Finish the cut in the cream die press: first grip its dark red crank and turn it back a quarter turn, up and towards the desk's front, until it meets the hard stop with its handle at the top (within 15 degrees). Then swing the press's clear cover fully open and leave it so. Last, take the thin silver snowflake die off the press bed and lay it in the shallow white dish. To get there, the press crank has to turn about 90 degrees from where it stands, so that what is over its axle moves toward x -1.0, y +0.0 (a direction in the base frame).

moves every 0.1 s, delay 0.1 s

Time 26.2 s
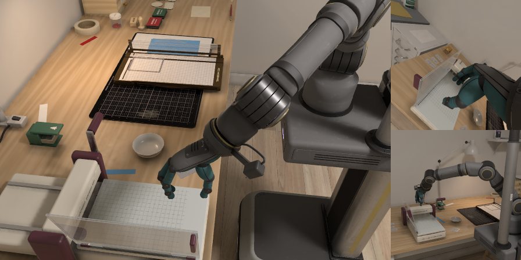C543 R501626346498600493400499507045t513511604i518568606m503568605e579566408

R495531557501523498500t500498500i500502500m501502500
R495533557502523498500t500498500m500502500
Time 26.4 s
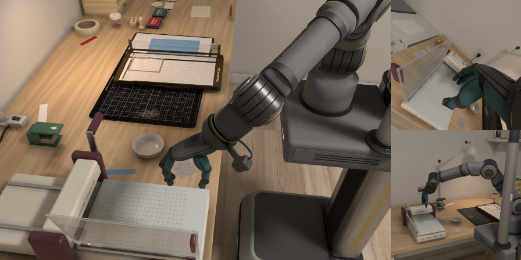C543 R500631356498600493402499521047t513510604i518569606m503569605e581564410

R495534557502523498500t500498500i500502500m500502500
R495534557502522499500
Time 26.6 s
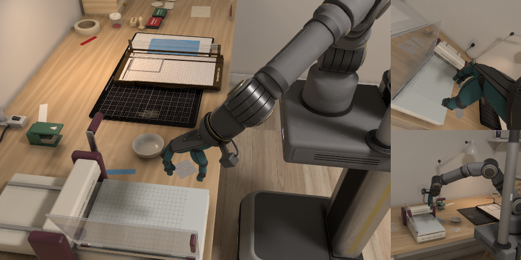C543 R499637366498600494406500534049t513509604i518570606m504570605e581563410

R495534557502522499500t500498500
R495533556501522499500m500501500
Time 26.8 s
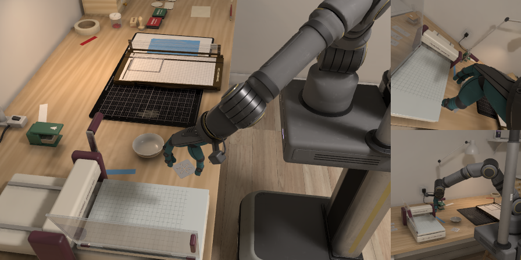C543 R498643376498600495412500547051t513508604i518571606m504571605e581563410

R495533556501523499500
R496535554501522499500
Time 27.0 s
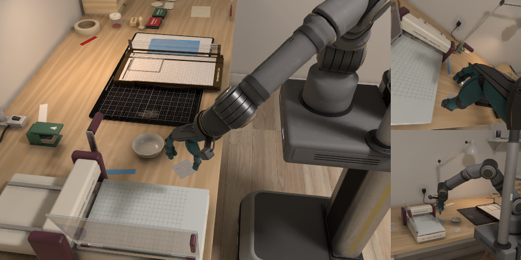C543 R497649386498600496419501559052t512507604i518571606m504572605e581564410

R496537552501521499500
R496541547501518499500
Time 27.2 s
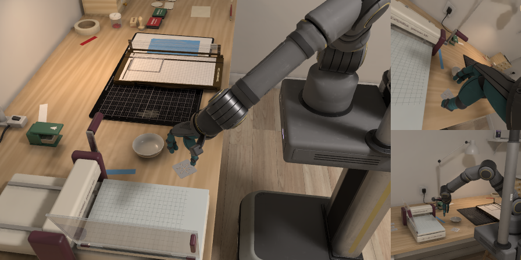C543 R496656395498600497428501569052t512507604i518571606m504572605e579566409

R496543543501516499500
R497543536501512499500
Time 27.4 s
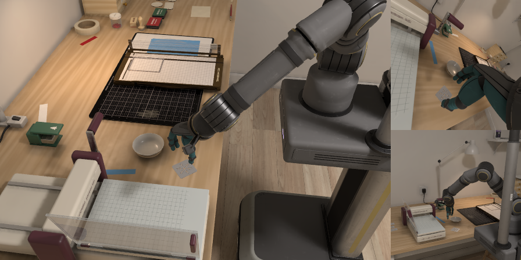C543 R496663403498600498436501577052t513507604i518571606m504572605e576568407

R498539529500509499500
R498530521500506500500
